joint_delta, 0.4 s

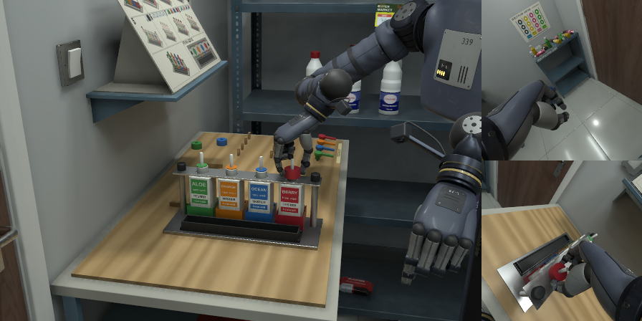R joints 45 35 -64 127 20 -102 75, 458 -109 160, 0 -1 -100, 99 -13 0, 20, tips 16 21 125, 16 67 125, 7 45 69, -10 42 62, -21 41 56. L joints 78 81 -94 124 31 -71 107, 499 410 202, 24 -5 -97, -69 -71 -14, 0, tips 15 -37 124, 17 -57 126, 6 -44 74, -10 -40 66, -21 -39 60. Torso joints 782. Base. Camera 914 931 610, -29 -89 -35, -95 31 -1

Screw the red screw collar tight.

R501499501500501499500506t499497500i501505500m500500500r500500500l500500500 L500500500500500500500501t500500500i500500500m500500500l501500500 B500500500
